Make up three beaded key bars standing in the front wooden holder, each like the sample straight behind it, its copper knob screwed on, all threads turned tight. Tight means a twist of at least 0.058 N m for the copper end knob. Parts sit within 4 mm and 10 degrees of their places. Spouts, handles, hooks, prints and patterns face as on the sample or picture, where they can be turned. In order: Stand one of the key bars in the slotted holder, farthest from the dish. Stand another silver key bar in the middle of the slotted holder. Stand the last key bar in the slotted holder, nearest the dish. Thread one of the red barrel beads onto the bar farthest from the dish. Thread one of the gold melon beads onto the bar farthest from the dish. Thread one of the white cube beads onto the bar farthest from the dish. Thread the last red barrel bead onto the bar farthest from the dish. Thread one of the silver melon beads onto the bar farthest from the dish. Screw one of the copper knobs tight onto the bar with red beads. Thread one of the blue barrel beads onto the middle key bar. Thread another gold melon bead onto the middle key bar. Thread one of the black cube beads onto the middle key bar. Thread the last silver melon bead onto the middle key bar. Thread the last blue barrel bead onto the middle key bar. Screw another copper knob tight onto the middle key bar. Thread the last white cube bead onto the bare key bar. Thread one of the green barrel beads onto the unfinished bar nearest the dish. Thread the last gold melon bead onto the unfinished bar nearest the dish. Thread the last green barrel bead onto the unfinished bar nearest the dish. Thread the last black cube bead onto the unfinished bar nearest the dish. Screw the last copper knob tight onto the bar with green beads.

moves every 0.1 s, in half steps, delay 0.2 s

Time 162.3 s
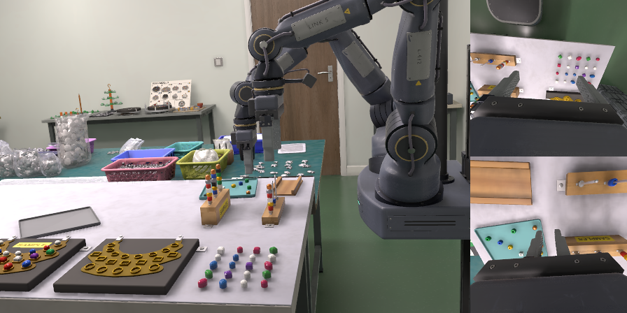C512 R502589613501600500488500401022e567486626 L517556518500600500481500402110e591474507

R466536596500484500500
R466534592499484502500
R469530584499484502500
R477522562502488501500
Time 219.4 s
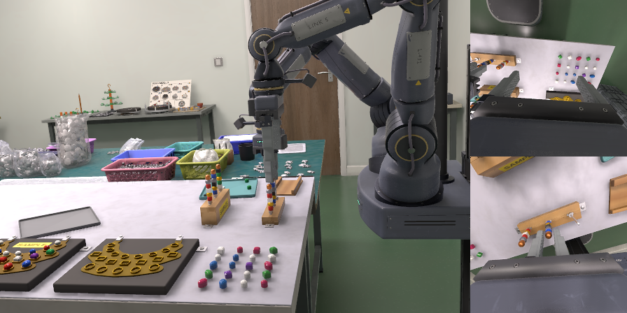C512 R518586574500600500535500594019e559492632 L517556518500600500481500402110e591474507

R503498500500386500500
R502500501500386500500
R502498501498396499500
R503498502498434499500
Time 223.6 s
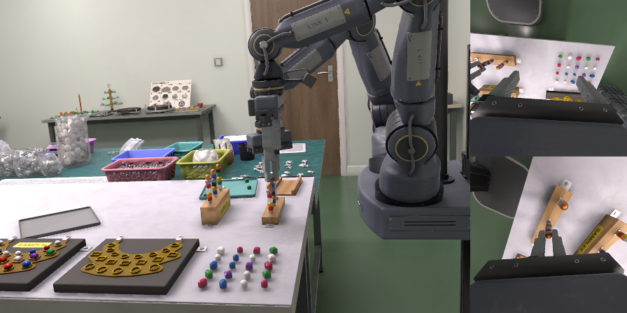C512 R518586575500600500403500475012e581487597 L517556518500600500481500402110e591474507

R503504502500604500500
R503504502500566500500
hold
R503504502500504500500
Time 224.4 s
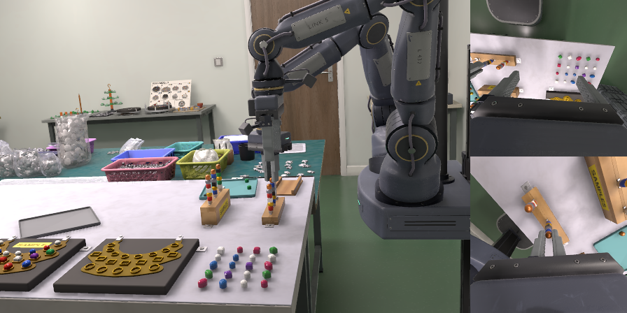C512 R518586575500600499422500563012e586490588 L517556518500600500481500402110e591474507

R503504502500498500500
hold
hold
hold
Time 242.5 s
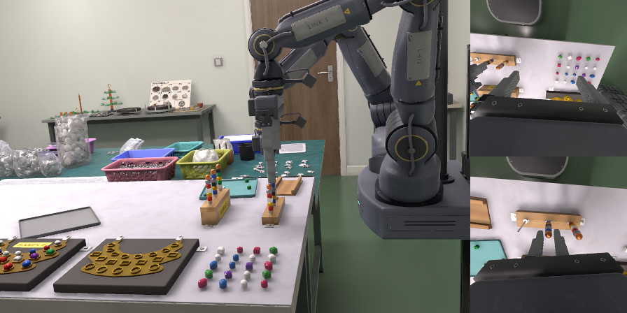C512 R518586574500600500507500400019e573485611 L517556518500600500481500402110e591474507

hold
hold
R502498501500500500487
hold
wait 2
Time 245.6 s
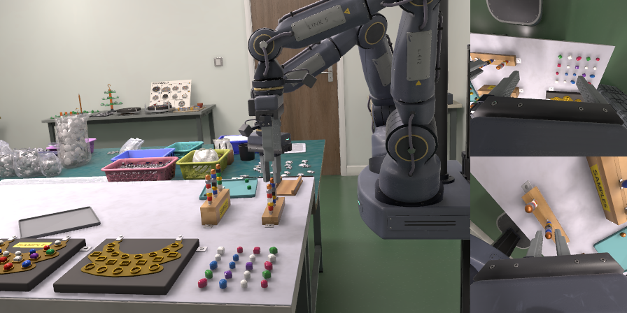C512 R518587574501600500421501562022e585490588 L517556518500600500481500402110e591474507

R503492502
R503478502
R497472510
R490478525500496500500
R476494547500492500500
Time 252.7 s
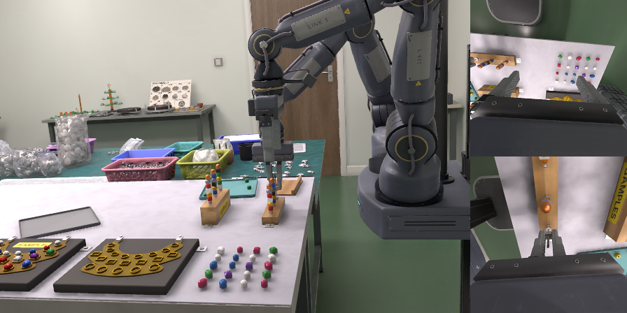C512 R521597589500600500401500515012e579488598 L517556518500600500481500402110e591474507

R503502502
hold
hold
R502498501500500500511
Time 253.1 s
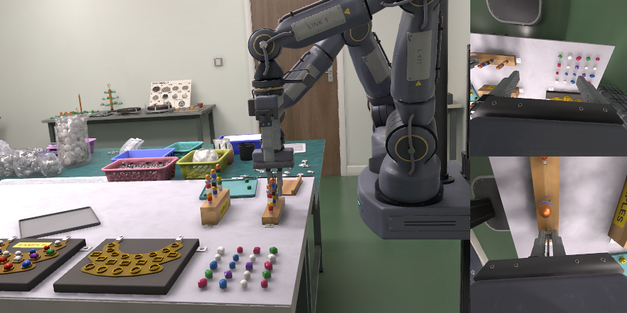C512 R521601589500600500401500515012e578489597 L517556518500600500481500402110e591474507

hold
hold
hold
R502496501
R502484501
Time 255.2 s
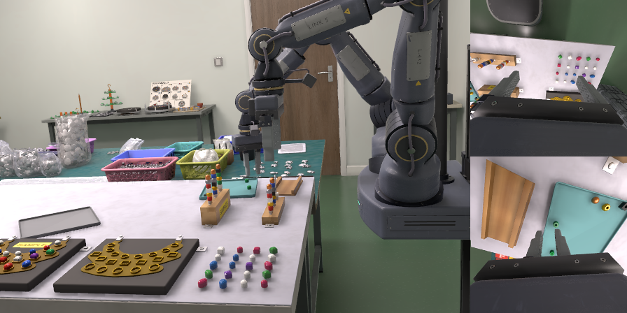C512 R505597641500600500404500473023e564488630 L517556518500600500481500402110e591474507

R490508545500490500500
R496502522
hold
hold
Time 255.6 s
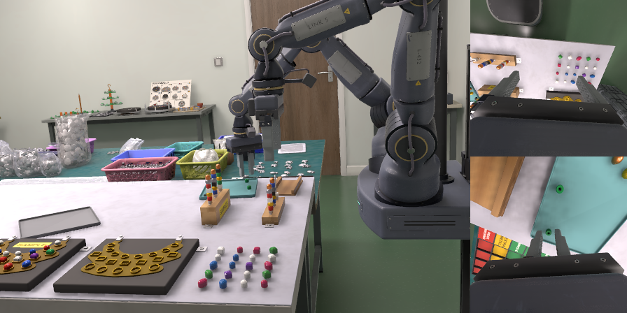C512 R501601657501600500408501461023e559493640 L517556518500600500481500402110e592474507

R501500498
hold
R500504500
R502510501
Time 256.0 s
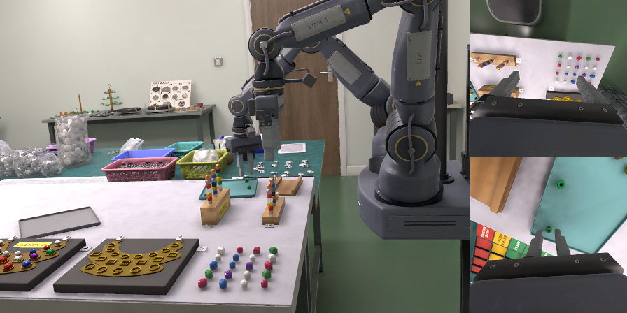C512 R500601658501600500408500461023e558493640 L517556518500600500481500402110e592474507

R503520500
R503524500
R503522500
R502514501
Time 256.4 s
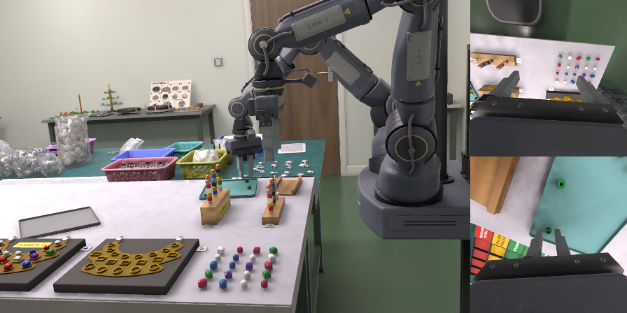C512 R500604658500600500408500461023e557494640 L517556518500600500481500402110e591474507

R502506501
hold
hold
R503498500500500500477
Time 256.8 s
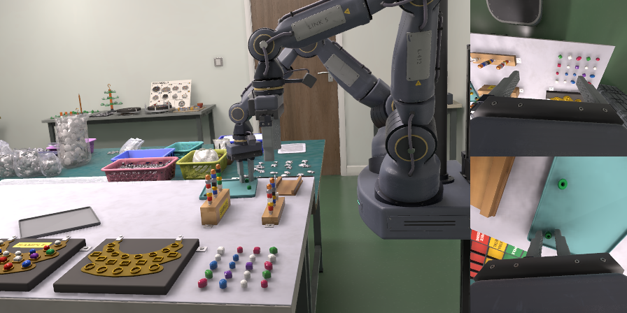C512 R500607658501600500408500461023e556496641 L517556518500600500481500402110e591474507

hold
hold
hold
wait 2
R502492501
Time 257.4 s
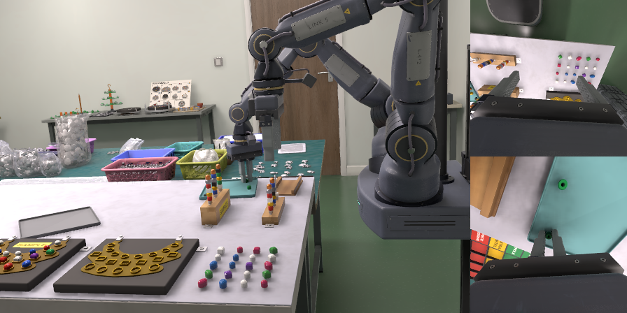C512 R500607658501600500408501461012e556496640 L517556518500600500481500402110e591474507

R502478501
R503464492500496500500
R507458480500492500500
R515458459500486500500
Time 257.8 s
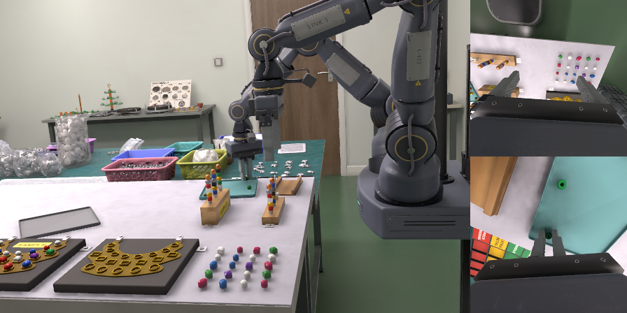C512 R500604658501600500408501461012e556495640 L517556518500600500481500402110e591474507

R523462433500478500500
R526464415500472500500
R528464407500470500500e536470460
R530464403500468500500e538472461
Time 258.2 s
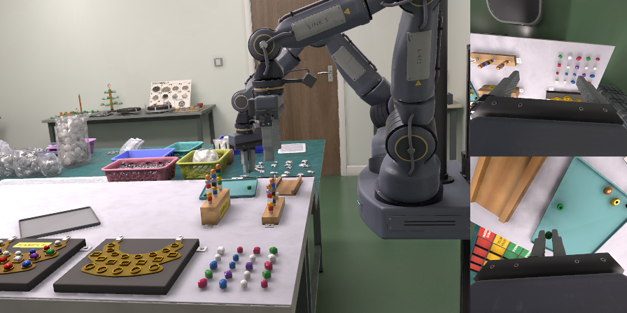C512 R504596646500600500414500449012e563489637 L517556518500600500481500402110e591474507

R531462402500468500500e539474466
R529464405498470499500e535480471
R529464405498468499500
R531468402500466500500
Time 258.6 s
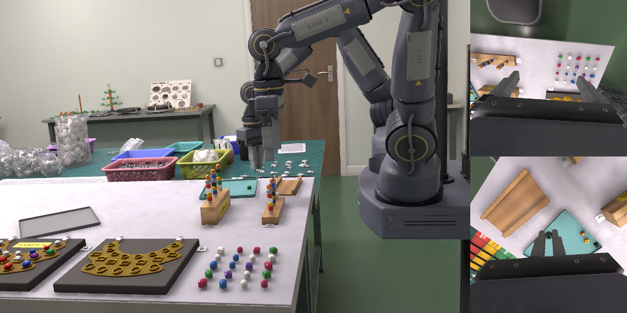C512 R510588626500600500428500431012e571483629 L517556518500600500481500402110e591474507

R532476400500468500500
R530486403500468500500
R530494403498468499500
R524498421498474499500
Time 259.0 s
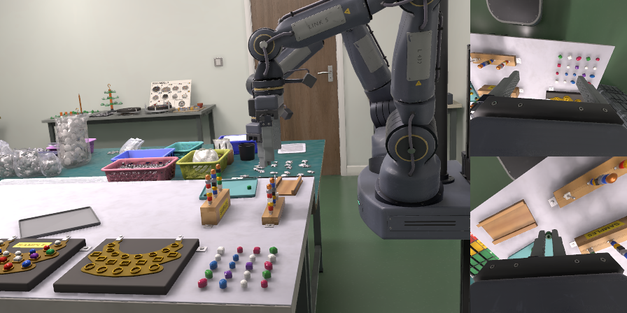C512 R516583605500600500447500415012e578480623 L517556518500600500481500402110e591474507

R518498444499482502500
R510498473499490502500
R506500492
R503500500
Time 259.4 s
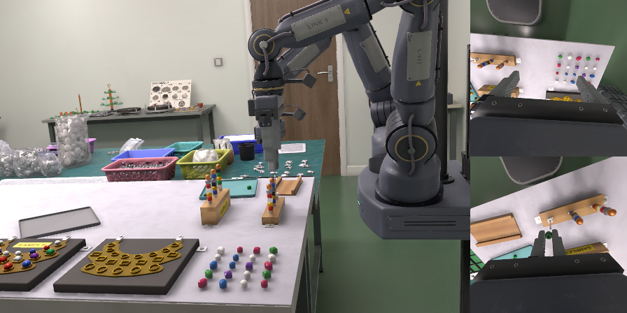C512 R520582590500600500462500407012e580480617 L517556518500600500481500402110e591474507

R502498501
hold
R502500501
R502506501
R503512502
R503514502
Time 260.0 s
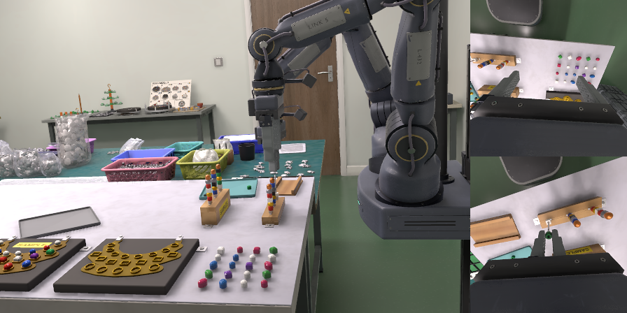C512 R521582589500600500463500407012e580480617 L517556518500600500481500402110e591474507

R502518501
R502526501
R503538502
R503550502
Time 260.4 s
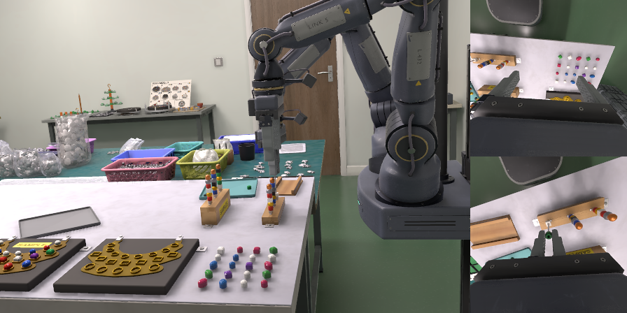C512 R521585589500600500463500407012e578481616 L517556518500600500481500402110e591474507

R502548501
R503534500
R503518502
hold
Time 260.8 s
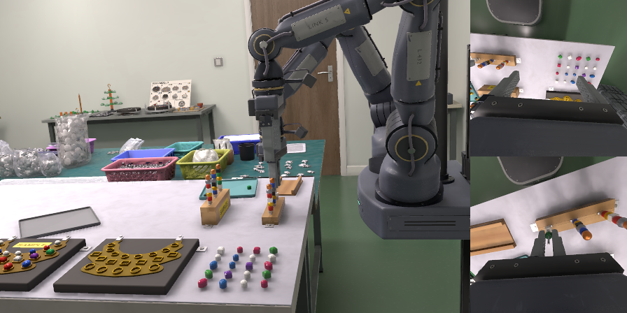C512 R521595589500600500463500407012e574484613 L517556518500600500481500402110e591474507

hold
R502498501
hold
R502498501500500500511
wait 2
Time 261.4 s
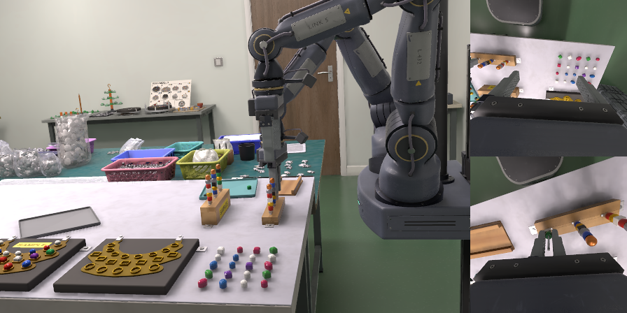C512 R521598589500600500463500407012e573485612 L517556518500600500481500402110e591474507

hold
R502490501
R502476501
R502458501
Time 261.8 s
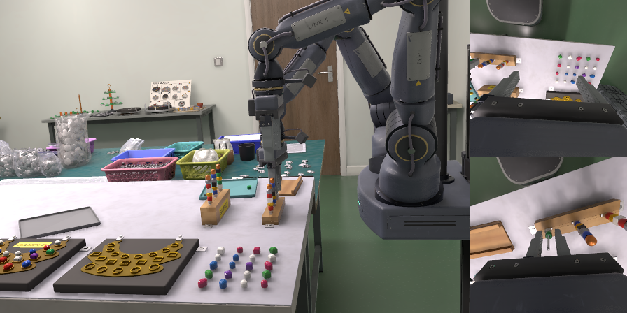C512 R521598589500600500463500407023e573485612 L517556518500600500481500402110e591474507

R499440504500496500500
R493442510500488500500
R483468517500480500500
R474494523500472500500
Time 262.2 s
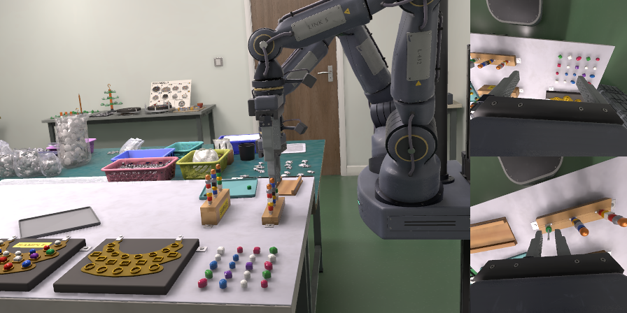C512 R520589589500600500464500407023e576482615 L517556518500600500481500402110e591474507

R469508527500466500500
R469512529500462500500
R468514531500460500500
R466514530499462502500
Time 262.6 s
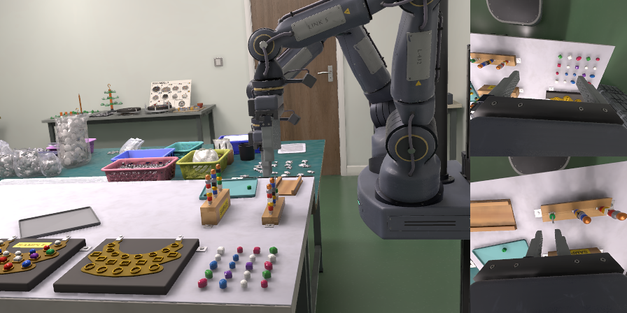C512 R515586593500600500483500402023e574483620 L517556518500600500481500402110e591474507

R466514530499462502500
R467512528500462500496
R468512531500462500500
R466512530500462500500
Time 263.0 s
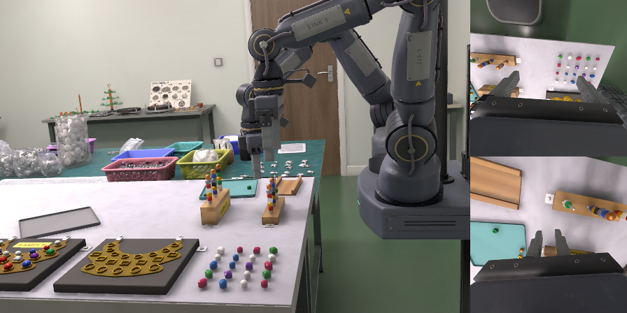C512 R507589600500600500512500401023e567486624 L517556518500600500481500402110e591474507

R465514532500462500500
R466514530500462500500
R468514531499462502500
R468514531499462502500
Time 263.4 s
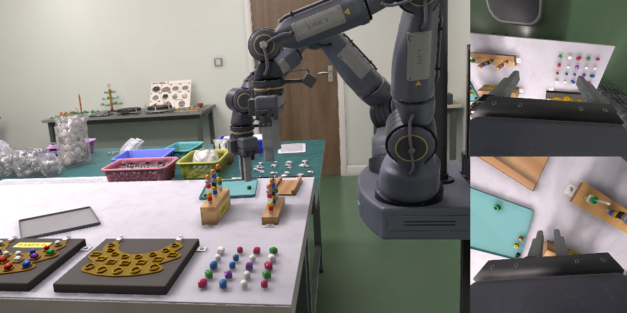C512 R500592606501600500539500408019e561491629 L517556518500600500481500402110e591474507

R466512530499462502500
R466512530500462500500
R466514530502462501500
R466514530502462501500
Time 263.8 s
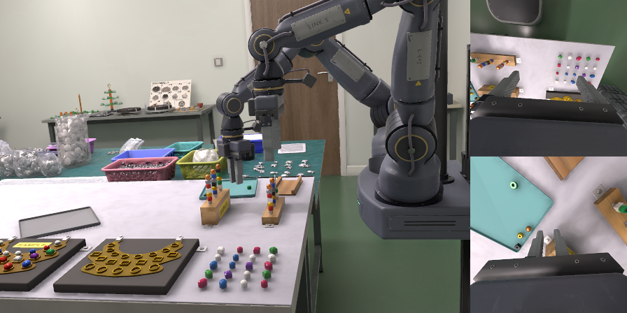C512 R492596612500600500563499423019e555496634 L517556518500600500481500402110e591474507

R467512528499462502500
R469512529500464500500
R470512528500466500500
R474510523500470500500
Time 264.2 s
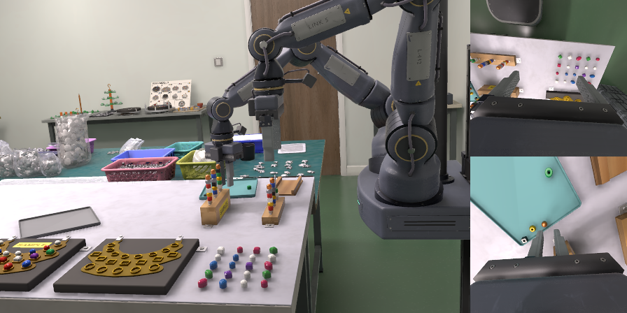C512 R484599618500600500583500444019e550502639 L517556518500600500481500402110e592474507

R483506517499478502500
R491502509499488502500
R498500503
hold
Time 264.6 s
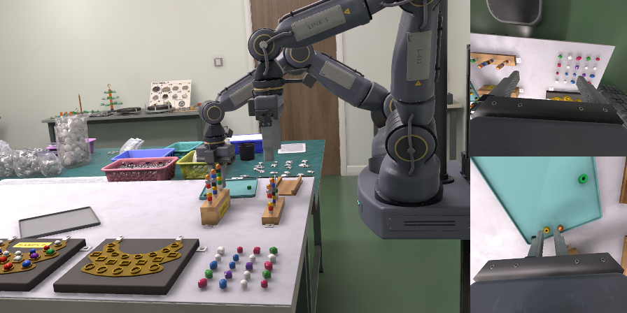C512 R479601623501600500593499463019e546508642 L517556518500600500481500402110e592474507

hold
hold
R502502501
R502508501
R502520501
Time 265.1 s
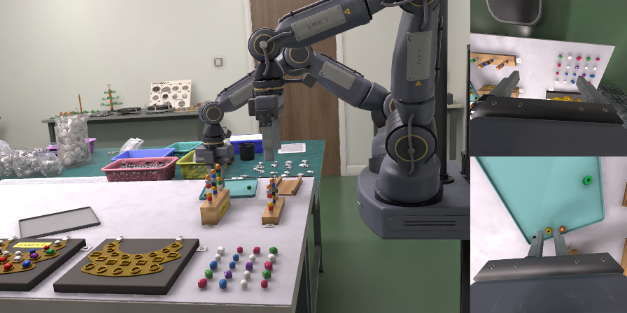C512 R478601623500600500594500465019e546508642 L517556518500600500481500402110e592474507

R502526501
R503522502
R503514502
hold
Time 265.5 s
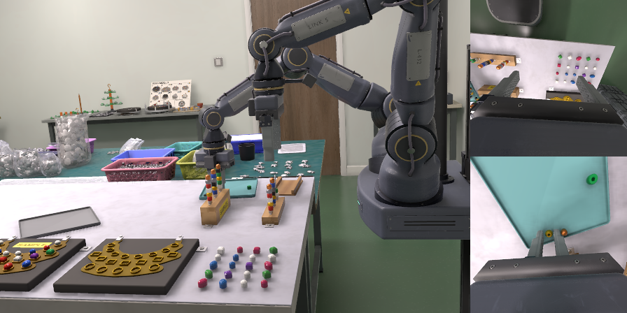C512 R478606623500600500593500465019e545510642 L517556518500600500481500402110e592474507

hold
R503498500500500500481
hold
hold
hold
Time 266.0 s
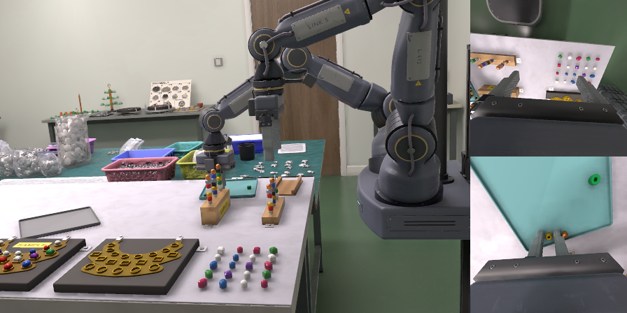C512 R478607623500600500593500464019e544511642 L517556518500600500481500402110e592474507

R502496501
R502484501
R503468500
R511458491500504500500
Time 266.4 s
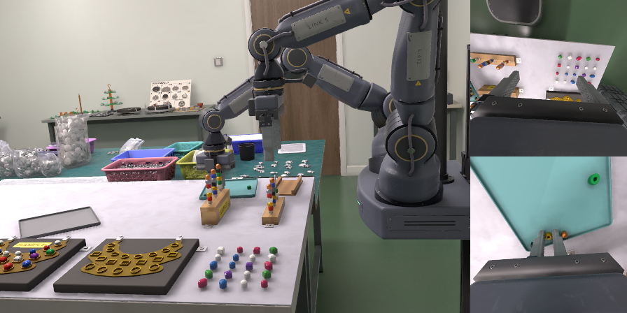C512 R478607623500600500593500464015e544511642 L517556518500600500481500402110e592474507

R526456481500512500500
R546456467500524500500
R563456454500532500500
R571456445500536500500
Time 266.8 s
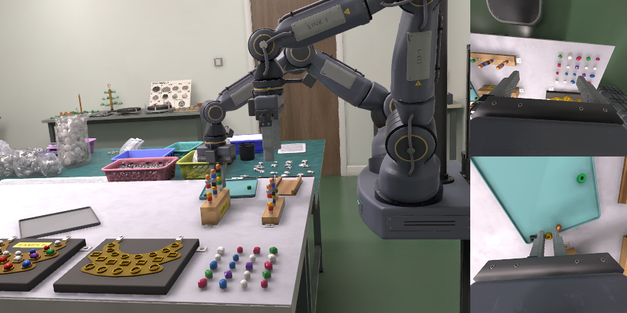C512 R480600621500600500592500461015e548506641 L517556518500600500481500402110e592474507

R572456444500538500500e550444465
R576456442501538498500
R575456443501538498500
R574464445500538500500
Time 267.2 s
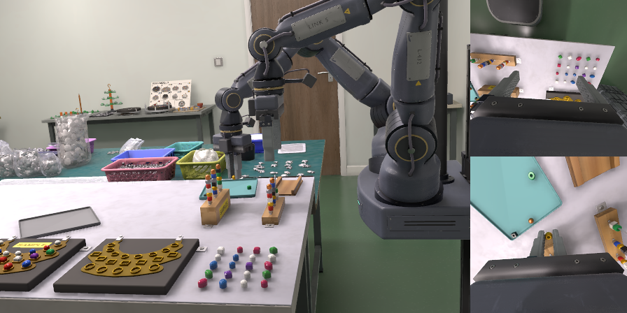C512 R494591610500600500579500439015e558493636 L517556518500600500481500402110e591474507

R574472445498538499500
R571484445498536499500
R566492449500534500500
R550498462500526500500
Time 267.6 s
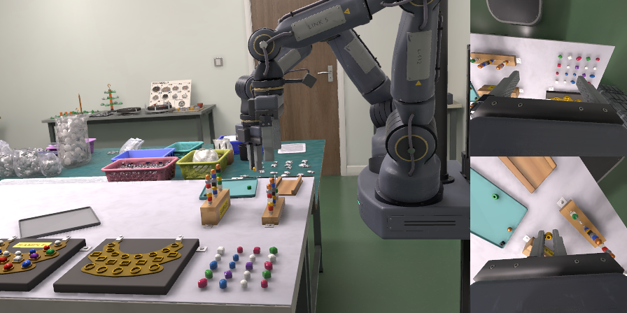C512 R510583598500600500559500419015e570484630 L517556518500600500481500402110e591474507

R534498477500516500500
R516500492498508499500
hold
hold
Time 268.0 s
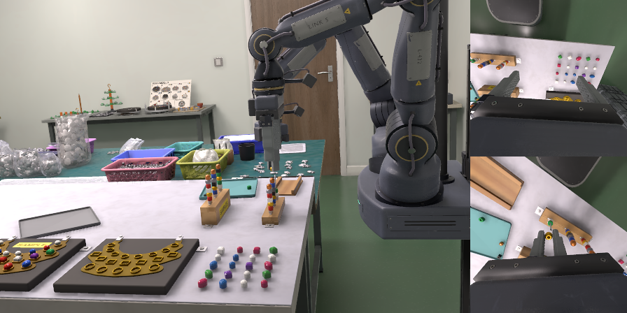C512 R521582590500600500542500409015e576480625 L517556518500600500481500402110e591474507

R502498501
hold
R502502501
R502508501
R503512502
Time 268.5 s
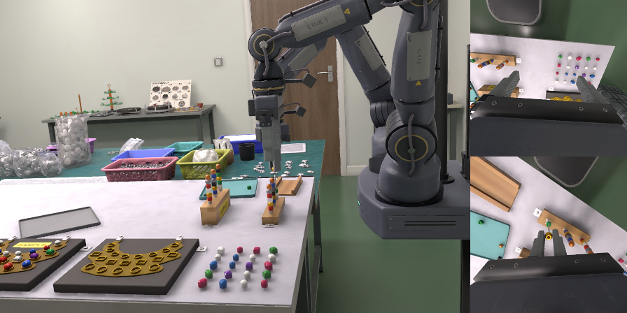C512 R521582589500600500541500409015e576480625 L517556518500600500481500402110e591474507

R504514501
R504518501
R502524501
R500532503
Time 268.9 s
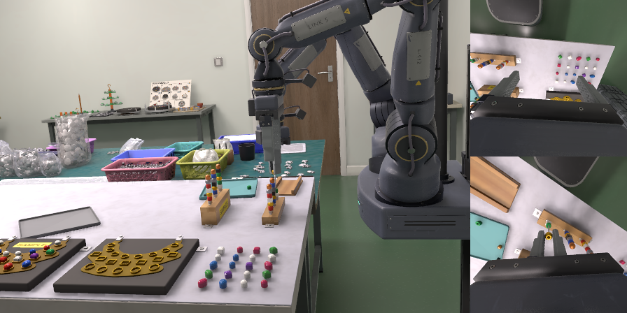C512 R521585589500600500541500409015e575481625 L517556518500600500481500402110e591474507

R502538501
R503536502
R503524502
hold
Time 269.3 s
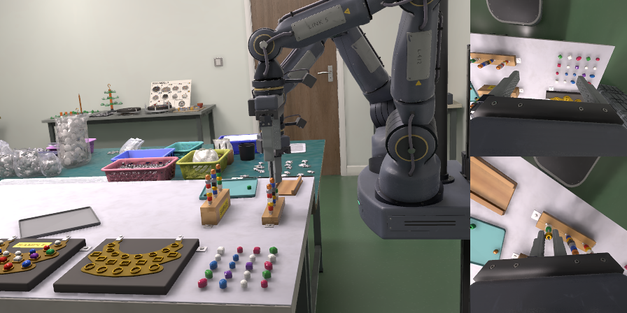C512 R521592589500600500541500409015e572483623 L517556518500600500481500402110e591474507

R502502501
hold
hold
hold
